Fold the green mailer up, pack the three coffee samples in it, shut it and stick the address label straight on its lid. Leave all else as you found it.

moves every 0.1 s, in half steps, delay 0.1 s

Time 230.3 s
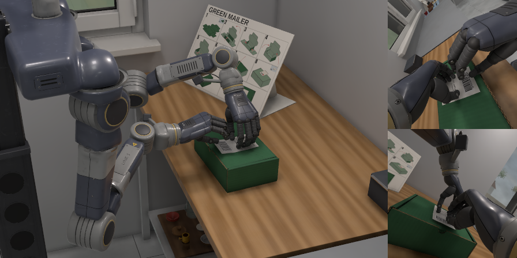C530 R517715612568567530564426519014t515532624i521561626m504562625r487562622l473564609e440721518 L530721616497600498457501590032t515477624i521428625m504430625r487428622l473426609e454699656

Lt500500501
Lt500501500m500491504
hold
hold
R503480475 Lm500490504
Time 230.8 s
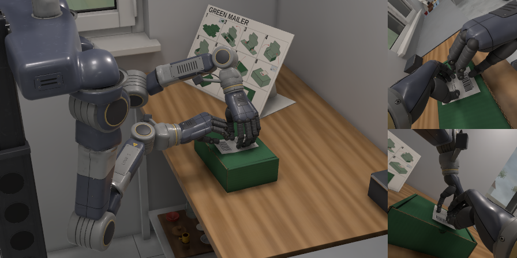C530 R517715612568567530564426519014t515532624i521561626m504562625r487562622l473564609e440721519 L530721616497600498457501590032t515477624i521428625m504430625r487428622l473426609e454699656

R506458450
R517456431
R533460420499500504500 L497518500
R545466414497500508500 L503502502t500502500m499489504
R550468413496500509500 L513486507t500502501
